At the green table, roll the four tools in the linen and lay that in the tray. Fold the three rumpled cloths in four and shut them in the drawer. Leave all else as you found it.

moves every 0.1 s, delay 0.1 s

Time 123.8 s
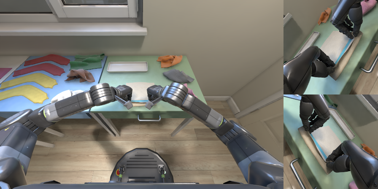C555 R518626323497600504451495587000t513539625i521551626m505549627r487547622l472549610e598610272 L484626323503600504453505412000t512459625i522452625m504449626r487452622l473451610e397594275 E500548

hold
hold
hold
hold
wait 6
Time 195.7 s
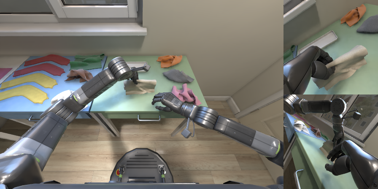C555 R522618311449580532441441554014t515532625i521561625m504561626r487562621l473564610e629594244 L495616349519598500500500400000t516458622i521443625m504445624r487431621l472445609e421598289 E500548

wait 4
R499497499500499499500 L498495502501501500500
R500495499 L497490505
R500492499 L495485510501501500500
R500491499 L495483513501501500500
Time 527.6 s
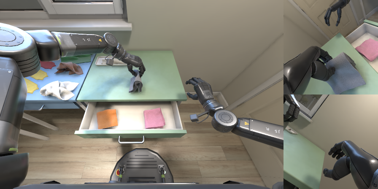C555 R568611333487569571488428568045t515517624i521577625m504577626r487577621l473579609e639567241 L497607356515599500401515502008t515461622i521437625m504437625r487441622l473440609e422537301 E500548

L500479485500500494500t502487495m500505498
L501483481500500494500
L500487478500499494500
L500492475500499494500
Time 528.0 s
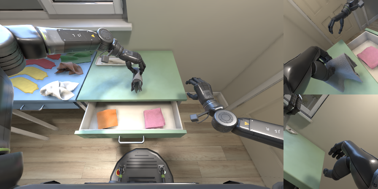C555 R568611333487570571488428568045t515517624i521577625m504577626r487577621l473579609e639567241 L498599350523597500403523501008t515460622i521437626m503438625r487442621l473441609e414534298 E500548

L501495474500499494500
L501497474499500494500
L501497474499500494500
L501500474500500495500
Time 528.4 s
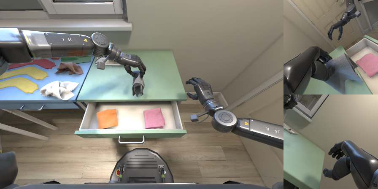C555 R568611333487570571488428568045t515517624i521577625m504577626r487577621l473579609e639567242 L499597340531595500405531500008t515460622i521437626m503437625r487442621l473441609e407534294 E500548

L501501473500500495500t502487496
L501503474500500496500
L501504475500500496500i500512496r500501500
L501507475500500496500t502487495l500501500
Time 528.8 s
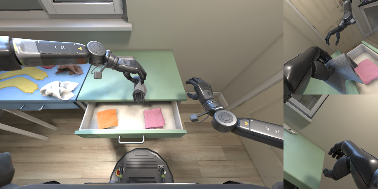C555 R568611333487570571488428568045t515517624i521577625m504577626r487577621l473579609e639567242 L500598330537593500407537500007t515460622i521437626m503437625r487442621l473441609e401536290 E500548

L501508475500500496500m501506498
L501509475500500497500r500501500
L502510476500500497500
R500499499 L502513478500500497500
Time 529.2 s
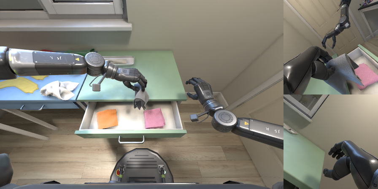C555 R568611333487570571488428568045t515517624i521577625m504577626r487577621l473579609e639567242 L501601321541591501409541500007t515460622i521437626m504438625r487443622l473442609e396540288 E500548

L501515479500500497500
L501517482
L501519485500500498500
L502522488
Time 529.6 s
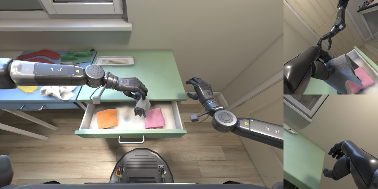C555 R568611333487570571488428568045t515517624i521577625m504577626r487577621l473579609e639567242 L502608313544590500410544500007t515459622i521437626m504438625r487443622l473442609e394546287 E500548

L501524492500500498500
L501524495
L500525498
L501524499
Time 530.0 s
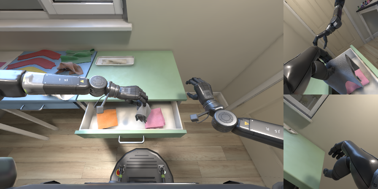C555 R568611333487570571488428568045t515517624i521577625m504577626r487577621l473579609e639567242 L503618310546589500411546500007t515459622i521437626m504438625r487443622l473442609e394555288 E500548

L501524499500500499500
L501521499
L500518499
L500514500
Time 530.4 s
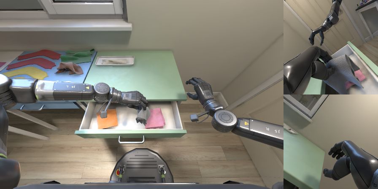C555 R568611333487570571488428568045t515517624i521577625m504577626r487577621l473579609e639567242 L504628310546589500411546500007t515459622i521437626m504438625r487443622l473442609e395563288 E500548

L500510499
hold
hold
L499499500
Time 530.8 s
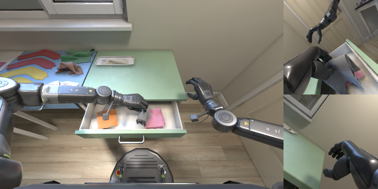C555 R568611333487570571488428568045t515517624i521577625m504577626r487577621l473579609e639567242 L504631310546589500411546500007t515459622i521437626m504438625r487443622l473442609e396565288 E500548

hold
hold
hold
hold
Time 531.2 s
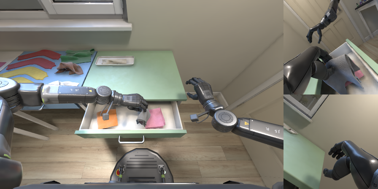C555 R568611333487570571488428568045t515517624i521577625m504577626r487577621l473579609e639567242 L504631310546589500411546500007t515459622i521437626m504438625r487443622l473442609e396565288 E500548

hold
hold
hold
hold
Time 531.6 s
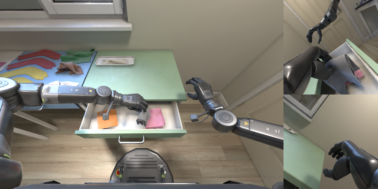C555 R568611333487570571488428568045t515517624i521577625m504577626r487577621l473579609e639567242 L504631310546589500411546500007t515459622i521437626m504438625r487443622l473442609e396565288 E500548

hold
L499502499
L498506499500500499500
L496510500
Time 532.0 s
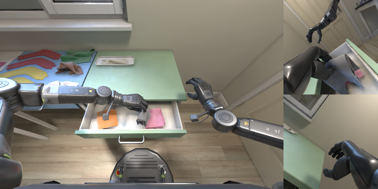C555 R568611333487570571488428568045t515517624i521577625m504577626r487577621l473579609e639567242 L504633310546589500411546500007t515459622i521437626m504438625r487443622l473442609e396566288 E500548

L493511500500499499500
L489510500
L486507499
L485505500
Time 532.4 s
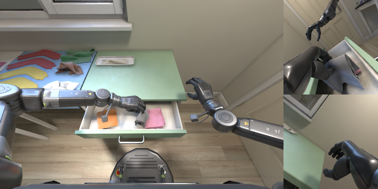C555 R568611333487570571488428568045t515517624i521577625m504577626r487577621l473579609e639567242 L500637310547588501412547499007t515459622i521437626m504438625r487443622l473442609e393570285 E500548

L485505500
L485506500
L485507500
L486508499
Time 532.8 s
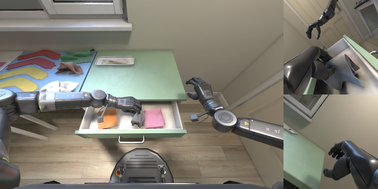C555 R568611333487570571488428568045t515517624i521577625m504577626r487577621l473579609e639567242 L494639310547588501412547499007t515459622i521437626m504438625r487443622l473442609e390571281 E500548

L487508499
L487508499
L487509499
L487509500
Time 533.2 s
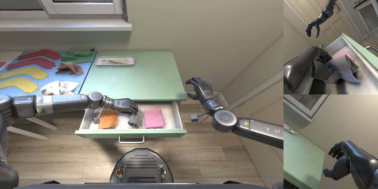C555 R568611333487570571488428568045t515517624i521577625m504577626r487577621l473579609e639567242 L489643310547588501412547499007t515459622i521437626m504438625r487443622l473442609e388574278 E500548

L488510500
L488510499
L488510499
L488510500
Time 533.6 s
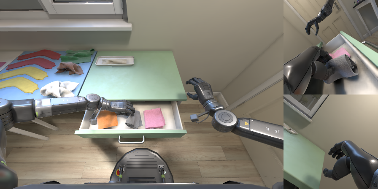C555 R568611333487570571488428568045t515517624i521577625m504577626r487577621l473579609e639567242 L484648310547588501412547499007t515459622i521437626m504438625r487443622l473442609e387576275 E500548

L488510500
L488511500
L489510500
L491509500
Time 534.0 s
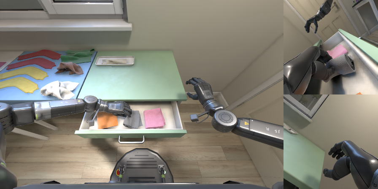C555 R568611333487570571488428568045t515517624i521577625m504577626r487577621l473579609e639567242 L480652310547588501412547499007t515459622i521437626m504438625r487443622l473442609e386578273 E500548

L492508500
L494506499
L495504499
hold
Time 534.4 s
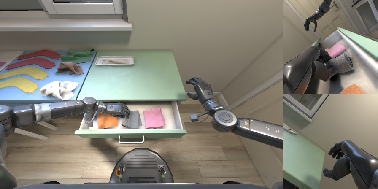C555 R568611333487570571488428568045t515517624i521577625m504577626r487577621l473579609e639567242 L477655310547588501412547499007t515459622i521437626m504438625r487443622l473442609e386579272 E500548

hold
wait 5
L500500500
L498502500
L497504500
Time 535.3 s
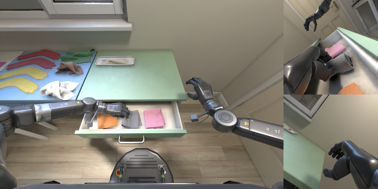C555 R568611333487570571488428568045t515517624i521577625m504577626r487577621l473579609e639567242 L477655311547588501412547499007t515459622i521437626m504438625r487443622l473442609e386580272 E500548

L496504500
L496504500
L496504500
L496504500
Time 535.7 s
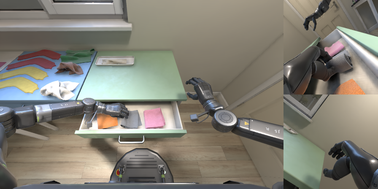C555 R568611333487570571488428568045t515517624i521577625m504577626r487577621l473579609e639567242 L475658311547588501412547499007t515459622i521437626m504438625r487443622l473442609e386581272 E500548

L496503500
L496504500
L495504500
L495504500500501499500
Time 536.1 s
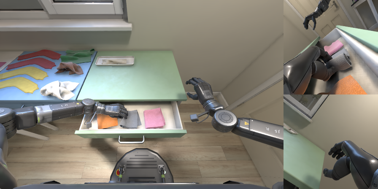C555 R568611333487570571488428568045t515517624i521577625m504577626r487577621l473579609e639567242 L473659311547588501412547499007t515459622i521437626m504438625r487443622l473442609e386582271 E500548

L495504500
L496504500
L496503500
L495504500
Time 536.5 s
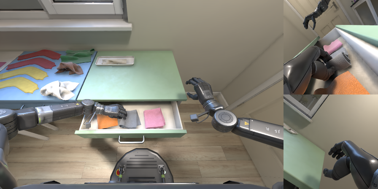C555 R568611333487570571488428568045t515517624i521577625m504577626r487577621l473579609e639567242 L472661311548588500412548500007t515459622i521437626m504438625r487443622l473442609e386583271 E500548

L496503500500500499500
L496503500
hold
hold
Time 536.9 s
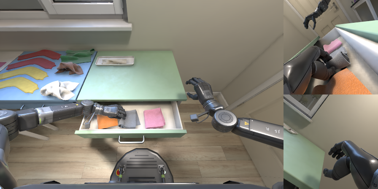C555 R568611333487569571488428568045t515517624i521577625m504577626r487577621l473579609e639567242 L470662311549587500413549500007t516460622i521437626m504438625r487443622l473442609e386584270 E500548

hold
L499499499500499501500t501488496
L498497499500499502500t501496499i499507498m500503499r500498500l500497500
L497496500500499503500t500507501i500500499m500499500r500493500l500493500
L497495500500500503500t500509502l500493500
